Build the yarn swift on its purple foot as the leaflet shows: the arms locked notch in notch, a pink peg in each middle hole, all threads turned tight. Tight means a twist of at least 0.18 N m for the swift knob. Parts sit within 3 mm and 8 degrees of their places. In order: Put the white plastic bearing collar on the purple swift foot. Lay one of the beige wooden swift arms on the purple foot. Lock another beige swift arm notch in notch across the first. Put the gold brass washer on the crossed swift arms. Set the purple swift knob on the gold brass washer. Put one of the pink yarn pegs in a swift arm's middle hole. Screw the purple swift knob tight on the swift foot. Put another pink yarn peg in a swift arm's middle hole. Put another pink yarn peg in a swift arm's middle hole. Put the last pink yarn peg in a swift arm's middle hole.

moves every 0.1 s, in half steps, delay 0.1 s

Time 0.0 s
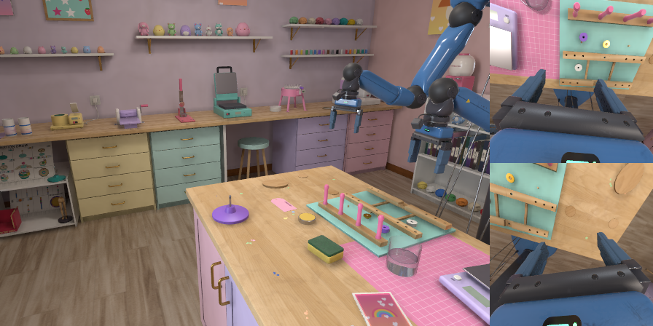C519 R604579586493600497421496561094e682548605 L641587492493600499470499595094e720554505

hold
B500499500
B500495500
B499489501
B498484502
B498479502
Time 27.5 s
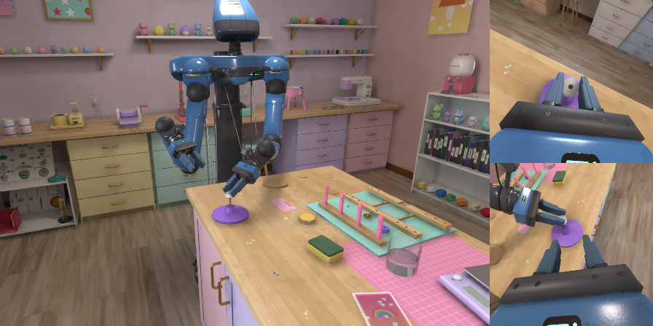C519 R457605545562559447435500424044e433630627 L486624527437554444434500575030e534608638

L500518500
L501512502
L501504502
hold
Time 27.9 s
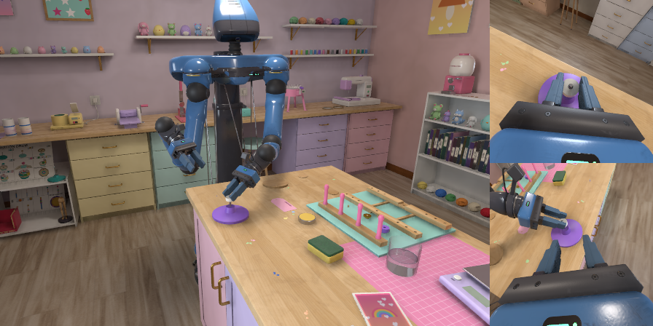C519 R457605545562559447435500424044e433630627 L486627527437554444434500575030e534609638

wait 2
L500506500
L500516500
L500524500
L500526500
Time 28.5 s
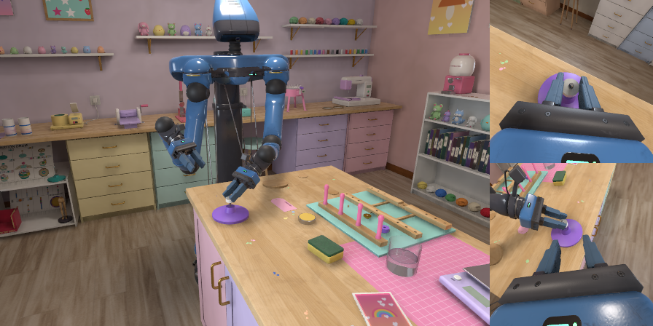C519 R457605545562559447435500424044e433630627 L486630527437554444434500575030e534609638

L501520502
L501514502500500500514
hold
hold
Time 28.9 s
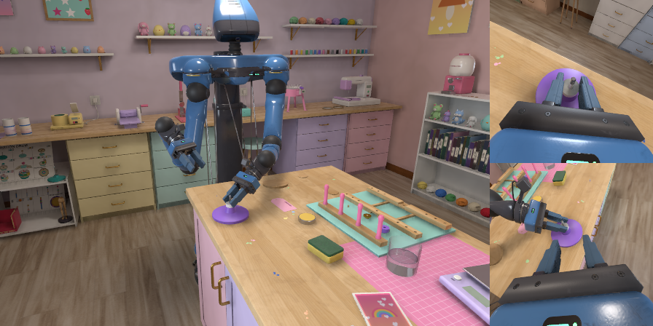C519 R457605545562559447435500424044e433630627 L486634527437554444434500575030e534610639

hold
hold
hold
L503498501
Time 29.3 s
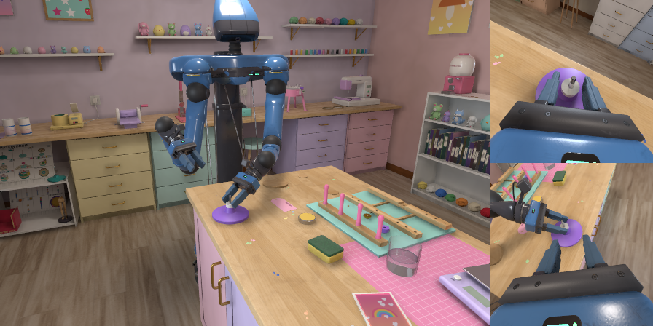C519 R457605545562559448435500424044e433630627 L486634527437554444434500575044e534610639

L511494509
L525488519
L549486534
L574482545500498500500
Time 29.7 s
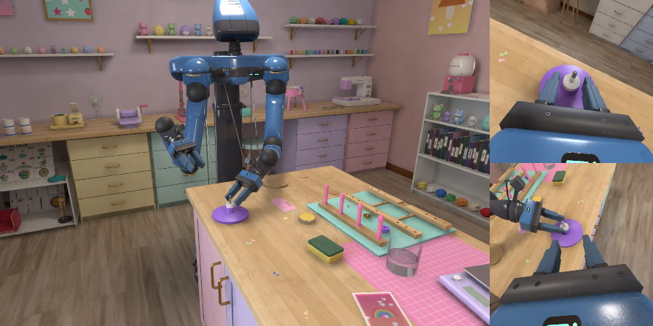C519 R457605545562559448435500424044e433630627 L492632532437554444433500575044e537614643

L595486553500492500500
L609488555500486500500
L618492551500480500500
L623496546500474500500
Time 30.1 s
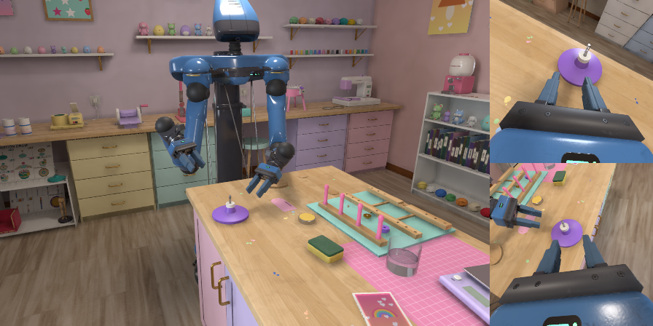C519 R457605545562559448435500424044e433630627 L512629541442554439428500569044e544622651

L627498540500470500500
L630498535500466500500
L632500528501466502500
L632502524501466502500
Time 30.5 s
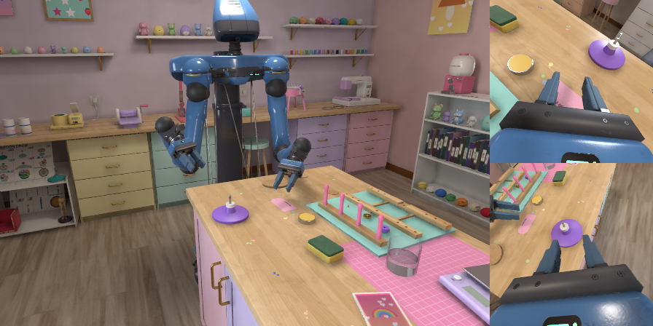C519 R457605545562559448435500424044e433630627 L544629550460554426412500547044e553630665

L633502521500464500500
L634502517499464498500
L637502512500466500500
L636502510500466500500
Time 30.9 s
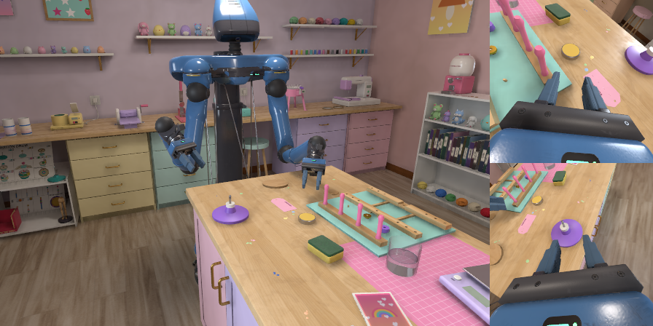C519 R457605545562559447435500424044e433630627 L574629553481554418403499522044e559631669

L637502505500464500500
L637504501500464500500
L636502497499466498500
L635504495499466498500
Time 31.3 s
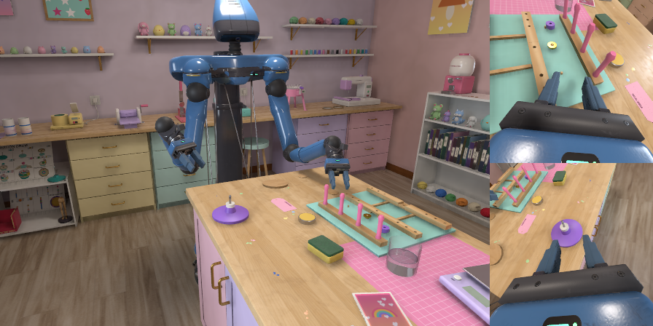C519 R457605545562559447435500424044e433630627 L605630553503553416400499496044e566628667

L636502491500464500500
L635502487500464500500
L627502483499466498500
L614502483499470498500
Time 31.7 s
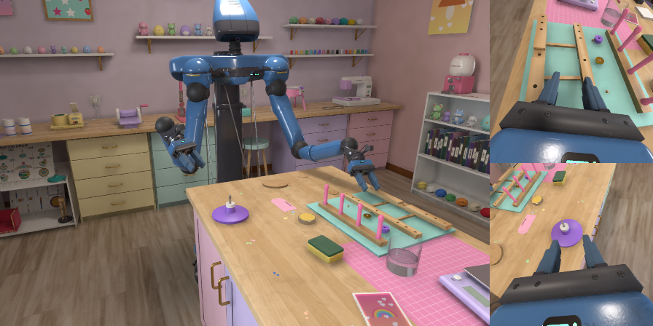C519 R457605545562559447435500424044e433630627 L631631550522553418404499474044e573623662

L588502486499476498500
L558500489499484498500
L528500495
L508498497500498500500
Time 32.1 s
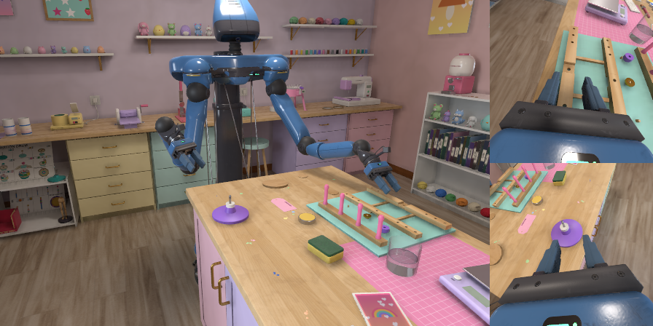C519 R457605545562559447435500424044e433630627 L648631547534553422409499459044e581616656

L499498498500498500500
hold
hold
L504510494
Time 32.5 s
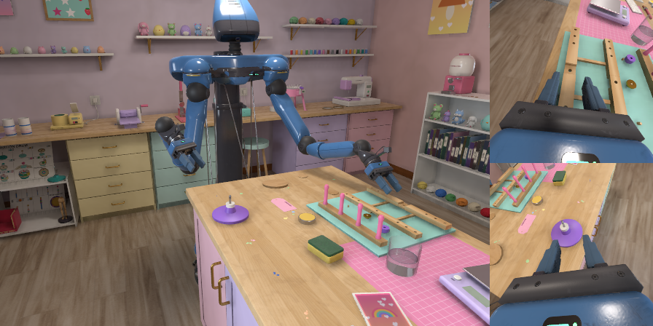C519 R457605545562559447435500424044e433630627 L648631547535553423409499458044e581615656

L510520486
L512528479
L511532477
L508524485
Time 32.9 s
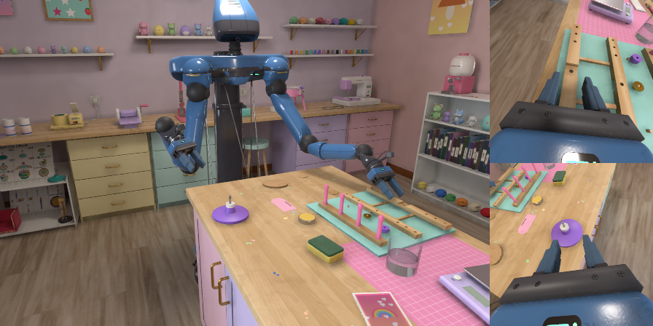C519 R457605545562559447435500424044e433630627 L651637543535553423409499459044e583611652

L503514491
L503506495
hold
hold
